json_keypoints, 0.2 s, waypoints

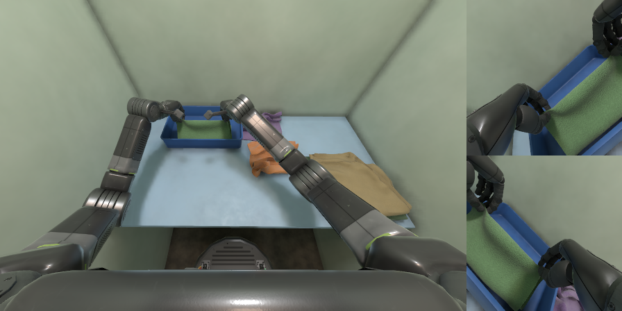R 636 36 115, 24 7 -97, 93 27 25, 0, tips 17 46 121, 22 60 126, 4 55 124, -12 51 122, -27 53 110. L 636 243 115, 23 -4 -97, -96 18 -24, 0, tips 17 -43 122, 23 -58 125, 4 -58 125, -13 -52 122, -27 -54 109. Base. Head 0 52. Camera 82 2 592, 59 0 -81, 0 -100 0
{"right": {"points": [608.0, 26.7, 231.5, 626.9, 33.0, 112.7, 645.5, 38.4, 117.7], "thumb": [17.5, 46.1, 121.5], "index": [22.1, 59.6, 125.9], "middle": [4.1, 55.1, 123.9], "ring": [-12.5, 51.5, 121.9], "little": [-27.4, 53.4, 109.6]}, "left": {"points": [607.7, 248.2, 231.1, 626.2, 245.0, 112.2, 645.3, 241.5, 116.9], "thumb": [16.7, -43.3, 121.8], "index": [23.1, -58.2, 125.5], "middle": [3.9, -57.7, 124.6], "ring": [-12.6, -52.2, 122.0], "little": [-27.0, -54.4, 109.4]}, "base": [0.0, 0.0, 0.000], "head": [0.000, 0.906]}

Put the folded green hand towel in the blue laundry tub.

{"right": {"points": [642.0, 26.8, 204.9, 660.5, 32.9, 86.1, 679.1, 38.2, 90.9], "thumb": [19.6, 69.7, 108.5], "index": [19.9, 39.5, 117.6], "middle": [4.7, 48.6, 120.8], "ring": [-12.5, 51.4, 121.9]}, "left": {"points": [641.6, 247.8, 204.5, 659.8, 244.9, 85.5, 678.9, 241.4, 90.2], "thumb": [19.6, -68.4, 108.6], "index": [19.5, -40.1, 117.7], "middle": [4.5, -50.9, 120.9], "ring": [-12.6, -53.1, 122.0], "little": [-27.1, -55.3, 109.4]}, "base": [-0.4, -0.3, 0.000]}
